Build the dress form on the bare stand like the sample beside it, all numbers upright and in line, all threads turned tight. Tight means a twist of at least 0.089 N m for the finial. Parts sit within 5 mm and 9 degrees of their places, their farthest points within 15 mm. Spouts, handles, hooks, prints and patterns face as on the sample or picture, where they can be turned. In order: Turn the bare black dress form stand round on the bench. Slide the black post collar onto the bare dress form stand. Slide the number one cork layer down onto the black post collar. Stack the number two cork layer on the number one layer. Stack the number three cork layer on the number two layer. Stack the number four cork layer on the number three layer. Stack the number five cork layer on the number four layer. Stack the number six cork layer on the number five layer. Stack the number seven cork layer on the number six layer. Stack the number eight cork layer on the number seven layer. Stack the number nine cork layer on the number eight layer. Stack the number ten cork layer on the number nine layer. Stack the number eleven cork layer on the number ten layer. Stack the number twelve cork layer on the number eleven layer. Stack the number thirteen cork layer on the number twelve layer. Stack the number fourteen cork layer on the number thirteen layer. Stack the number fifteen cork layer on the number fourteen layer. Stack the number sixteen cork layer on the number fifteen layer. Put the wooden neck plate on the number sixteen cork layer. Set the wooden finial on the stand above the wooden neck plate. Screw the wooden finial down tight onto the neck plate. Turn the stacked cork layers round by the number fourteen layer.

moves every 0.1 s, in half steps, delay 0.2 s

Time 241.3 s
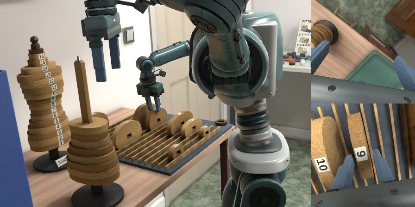C518 R487641652510598514582500442033e551569666 L471550464499600500484500401110e524513413

hold
hold
R500500500500500500467
hold
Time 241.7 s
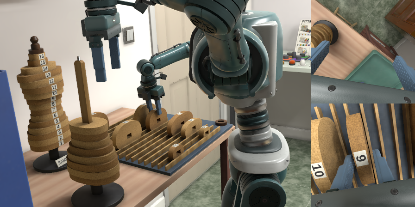C518 R487642652510598514582500442033e551569666 L471550464499600500484500401110e524513413

hold
hold
R500496500
R500488498498502500500
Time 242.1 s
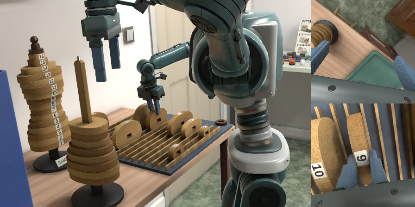C518 R487642652510598514582500442021e551569666 L471550464499600500484500401110e524513413

R499472496494504499500
R499454494490508498500
R499436484485512496500
R495424469480516497500
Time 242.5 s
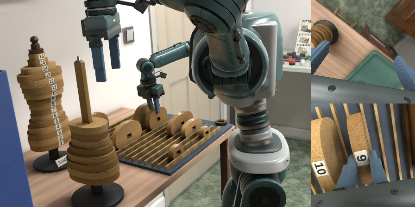C518 R486637652510599511580498440021e552567666 L471550464499600500484500401110e524513413

R485420451478520499500e489482502
R480424436476524498500e478492499
R474428423474526498500e472500498
R473434413472528498500
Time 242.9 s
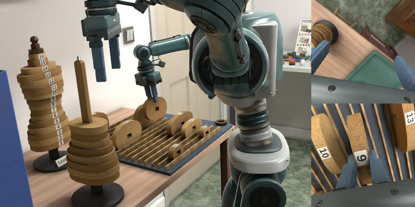C518 R485623644513599496573488433021e550564667 L471550464499600500484500401110e524513413

R470436408474528498500
R468436406474528500500
R468436406472528500500
R468434406472528500500
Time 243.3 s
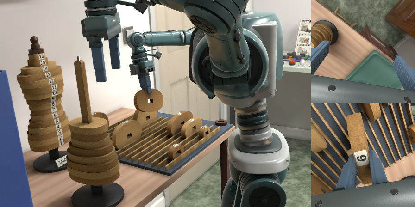C518 R479607624511596473556471422021e543566665 L471550464499600500484500401110e524513413

R468432406472528500500
R468432408472526500500
R467428412470524497500
R467424416470524497500
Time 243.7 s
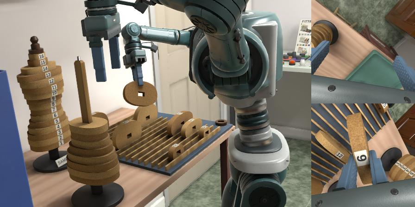C518 R473593604505588452540455421021e535567663 L471550464499600500484500401110e524513413

R468420418468522499500
R470416420466520499500
R472412423466520499500e466492486
R469410424466520499500
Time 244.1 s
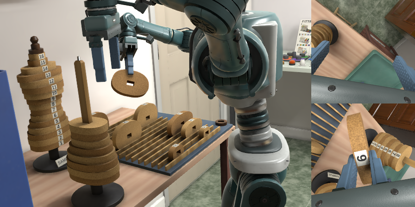C518 R468578589499577436529439426021e526568660 L471550464499600500484500401110e524513413

R469412424466518499500
R469412424464518498500
R469412424464518498500
R469414424466520499500
